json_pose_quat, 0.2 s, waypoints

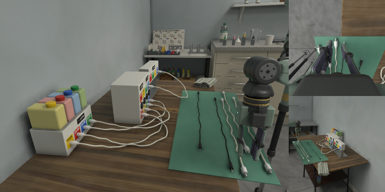R 646 344 846, 4 9 -100, 94 -34 0, 26. Base. Camera 988 793 1229, -8 -92 -37, -99 10 -4
{"arm": {"position": [0.646, 0.344, 0.846], "rotation": [0.025, -0.818, -0.574, -0.040], "gripper": 0.026}, "base": [0.000, 0.000, 0.000]}

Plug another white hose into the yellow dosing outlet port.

{"arm": {"position": [0.645, 0.351, 0.839], "rotation": [0.028, -0.817, -0.574, -0.043]}}
